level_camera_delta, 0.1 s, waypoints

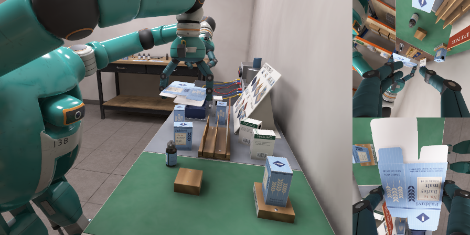R 30 155 607, 0 100 -1, -98 0 20, 102, tips 0 -61 147, 12 58 147, -12 58 147. L 78 102 786, -18 55 -82, 94 33 2, 33, tips 0 26 146, 12 -24 147, -12 -24 147. Base. Camera 411, 0 35 94, 100 -1 0

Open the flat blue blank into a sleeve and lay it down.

R501501498500500501485t500510501i500493501m500493501 L493497491486479545499t500500500i500500500m500500500 B500500500
